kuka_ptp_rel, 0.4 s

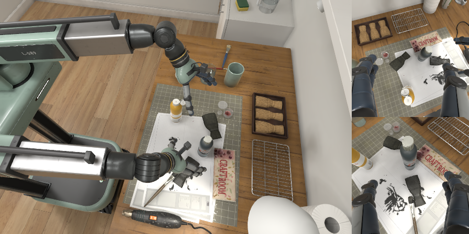R joints -8 84 179 28 -59 39, 735 21 169, 38 45 -81, 76 -65 0, 126, tips 0 -76 145, 12 74 146, -12 74 147. L joints 9 95 156 20 -65 55, 749 209 283, 55 -22 -81, -38 -92 0, 126, tips 0 75 146, 12 -74 147, -12 -74 147. Torso joints 666. Camera 734 -198 875, -9 46 -88, 98 19 0

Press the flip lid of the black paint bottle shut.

END
